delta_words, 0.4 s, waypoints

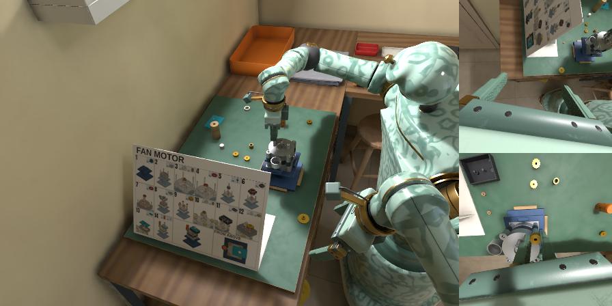R 71 734 782, 0 100 0, 19 0 98, 19. L 139 593 334, -41 86 30, 58 -1 81, 110. Base. Camera 1728, -8 72 69, 99 11 0

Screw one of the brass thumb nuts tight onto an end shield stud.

R right 1 down 1 near 1 cw 54 close 19 L right 0 B500500500
